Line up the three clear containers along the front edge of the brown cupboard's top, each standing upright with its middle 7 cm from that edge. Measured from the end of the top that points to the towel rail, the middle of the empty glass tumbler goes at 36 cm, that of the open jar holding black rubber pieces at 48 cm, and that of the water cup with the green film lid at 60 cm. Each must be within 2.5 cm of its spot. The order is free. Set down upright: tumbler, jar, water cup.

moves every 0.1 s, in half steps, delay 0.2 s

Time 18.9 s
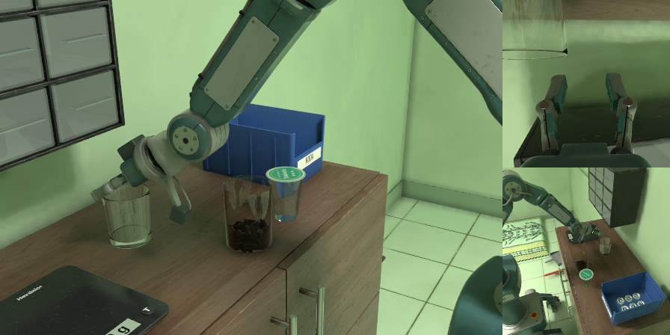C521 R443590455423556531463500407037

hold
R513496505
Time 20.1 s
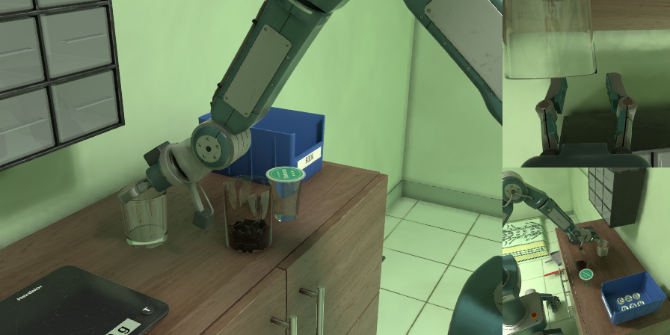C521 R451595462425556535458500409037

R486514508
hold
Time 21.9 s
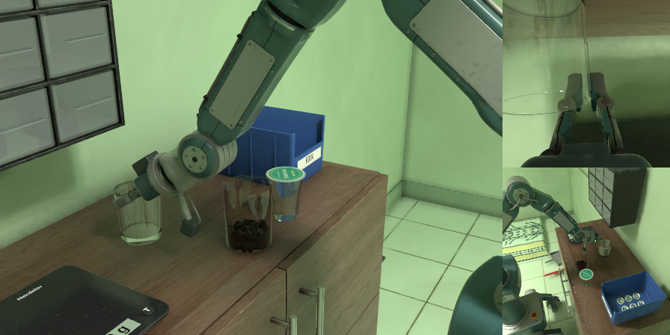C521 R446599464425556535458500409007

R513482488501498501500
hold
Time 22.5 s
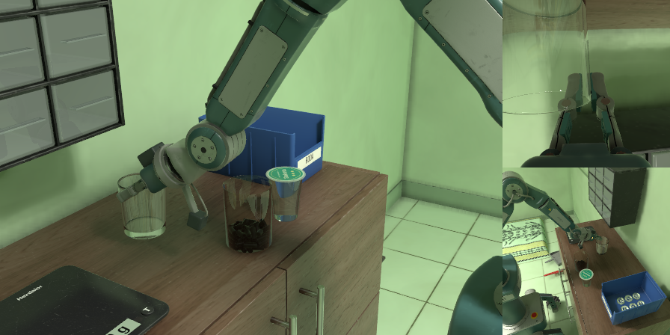C521 R449594460424556534459500409006

R509492492
R516490482501498499500
R531488466501496499500
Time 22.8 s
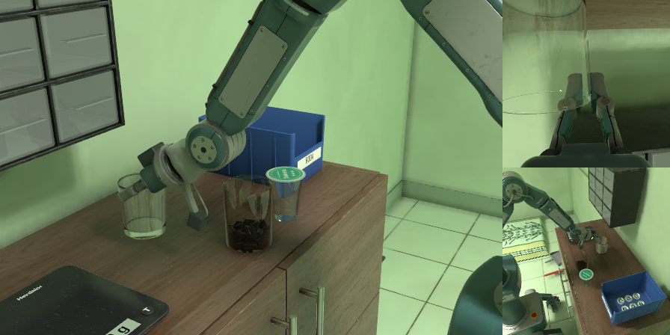C521 R449594460424556534459500409006

R545486452500494500500
R557490438500492500500
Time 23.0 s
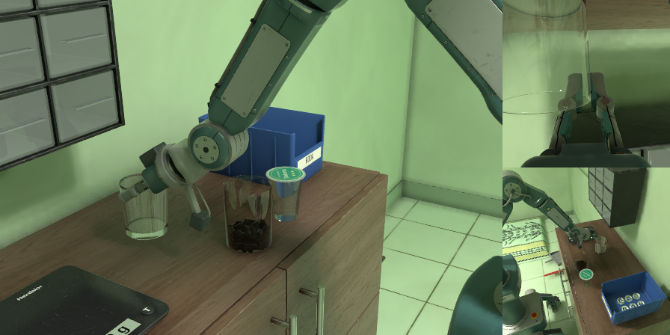C521 R451594458424556534460500409006

R563496430500490500500
R565500429500490500500
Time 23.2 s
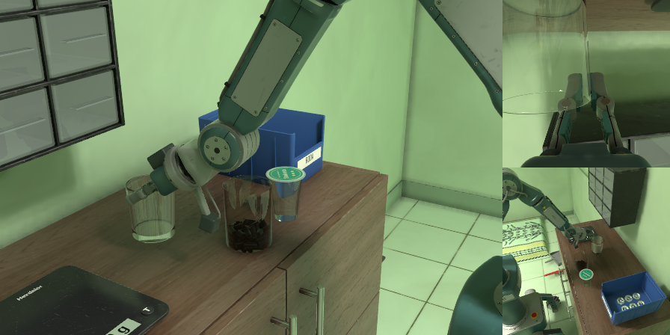C521 R456593453424556532461500408006

R563504430500490500500
R560506435500490500500
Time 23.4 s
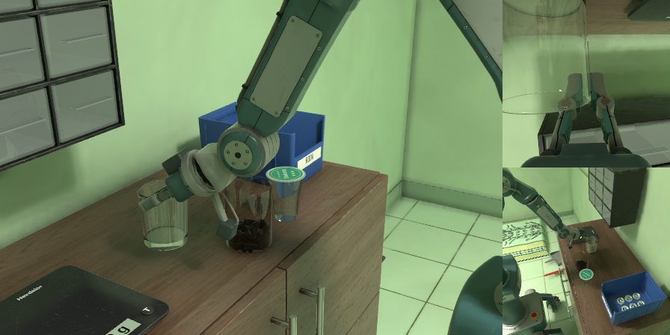C521 R462592445423556529465500406006

R551508444501492501500
R535518462501494501500
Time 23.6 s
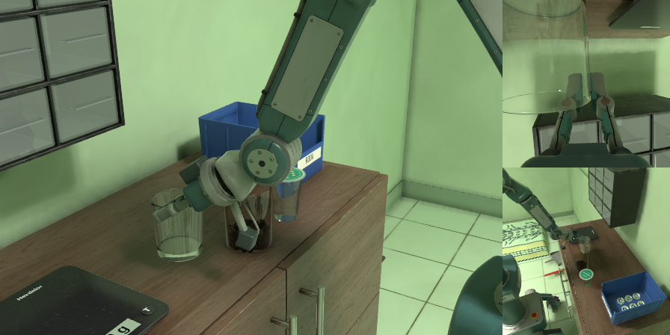C521 R469593437422556526468500405006

R521526478500496500500
R512524492
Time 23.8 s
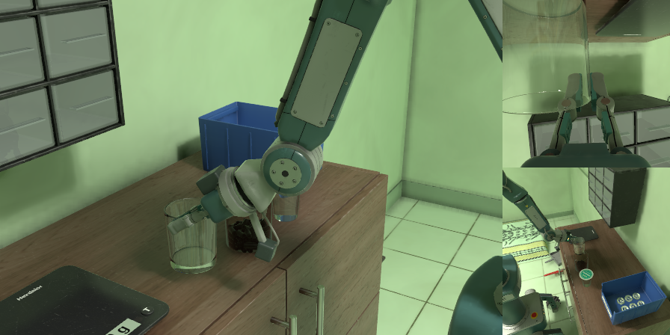C521 R475594431421556524471500404006

R506516497500500500528
R503506500
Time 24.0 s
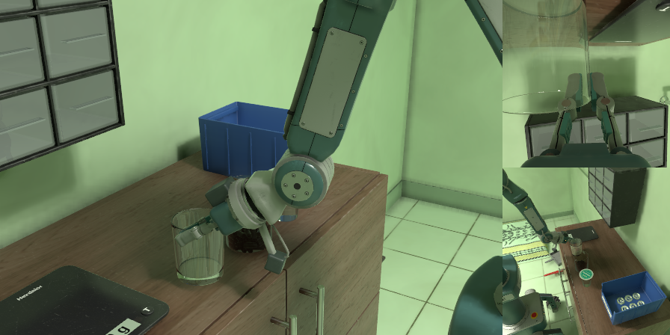C521 R477598428420556523473500404006

hold
hold
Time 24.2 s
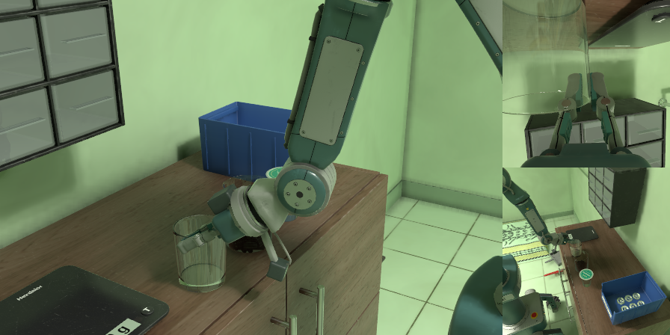C521 R477599428420555523473500404007

hold
hold
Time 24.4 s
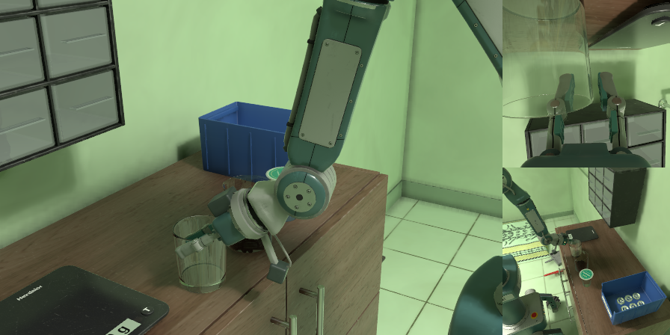C521 R477600428420556523473500404031

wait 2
R506486500
R508474500
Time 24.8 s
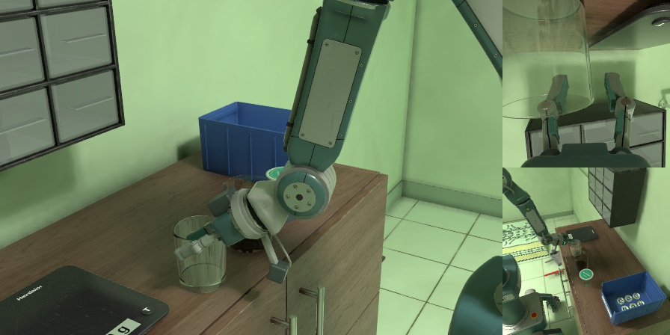C521 R477600428420556523473500404035

R513454499
R517436498500500500536
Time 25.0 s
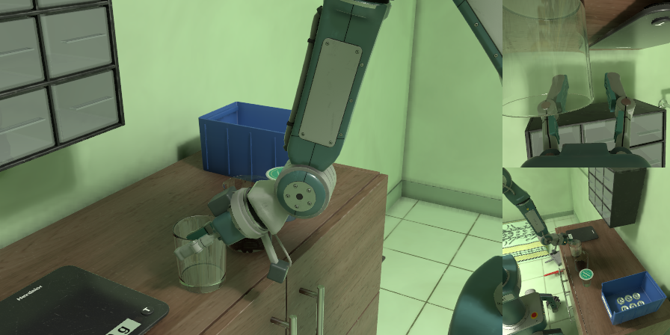C521 R478599428420556523473500404035

R517420501499500499500
R515412505
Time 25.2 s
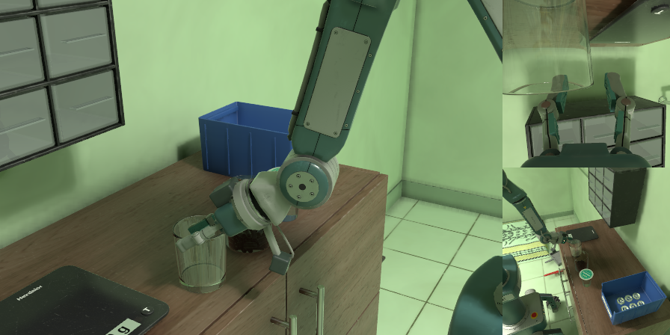C521 R479595428420556523473500404035

R517406512500504497500
R521408519499506496500
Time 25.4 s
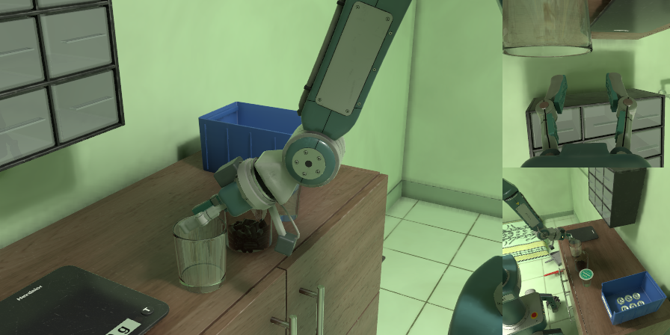C521 R480587427420556523473500404042

R525420526497508497500
R529438531499508499500
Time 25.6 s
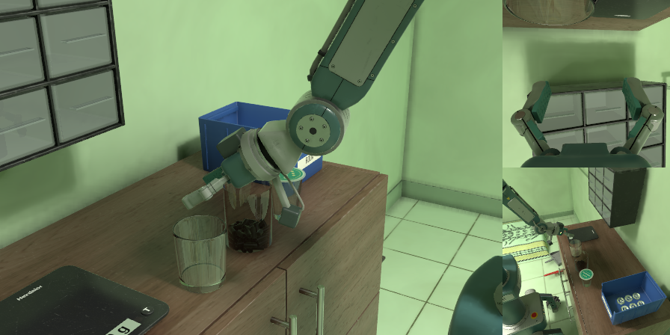C521 R482577428421557523471500404070

R525460526500508500500
R518480519500506500500
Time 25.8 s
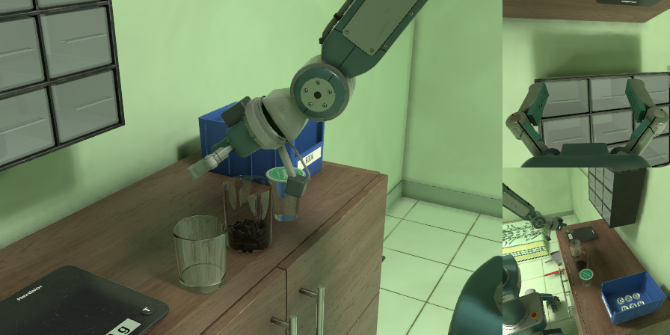C521 R484568431423558525469500405070

R511492512
hold
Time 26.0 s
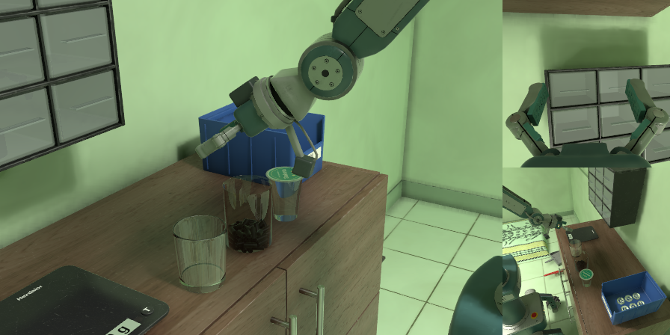C521 R487564434424558527466500406070

hold
hold
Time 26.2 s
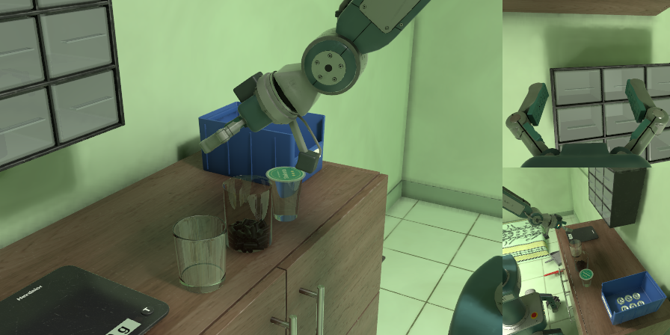C521 R488563435424559528465499406070

hold
hold
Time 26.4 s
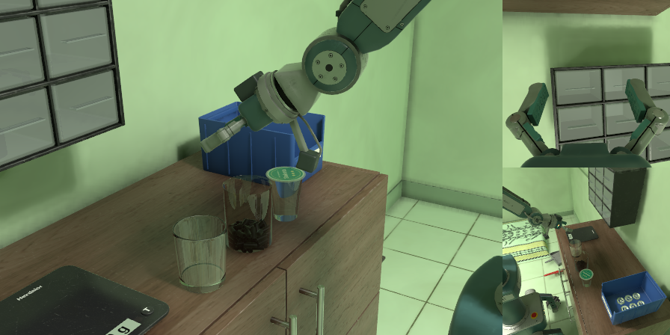C521 R488563435424559528465500406070

hold
hold
